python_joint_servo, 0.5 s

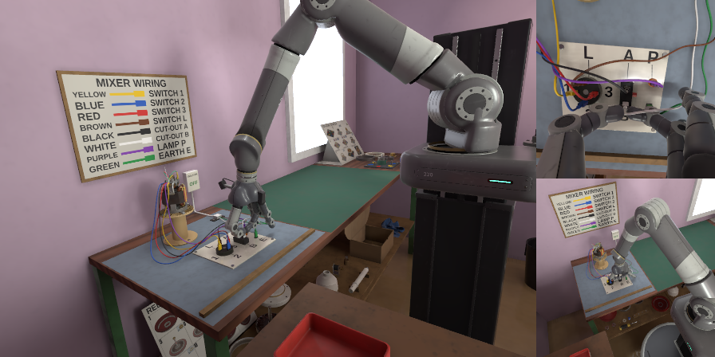R joints 61 45 -3 107 -7 23 106, 297 -504 41, 2 -14 -99, -99 -11 -1, 3, tips 0 -14 158, 30 95 176, 0 12 159, -30 105 173. Torso joints 789. Base. Camera 865 135 424, -71 -66 -25, -67 74 -7
arm.servo_j([1.060, 0.779, -0.060, 1.874, -0.116, 0.407, 1.842])
arm.gripper.move(0.003)
arm.move_thumb(0.000, -0.014, 0.158)
arm.move_index(0.030, 0.095, 0.176)
arm.move_middle(0.000, 0.012, 0.159)
arm.move_ring(-0.030, 0.105, 0.173)
torso.move(0.789)
base.move(0.000, 0.000, 0.000)

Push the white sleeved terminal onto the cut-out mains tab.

arm.servo_j([1.058, 0.774, -0.062, 1.873, -0.117, 0.420, 1.836])
arm.gripper.move(0.000)
arm.move_thumb(0.000, 0.002, 0.149)
arm.move_middle(0.000, -0.014, 0.144)
arm.move_ring(-0.030, 0.108, 0.170)
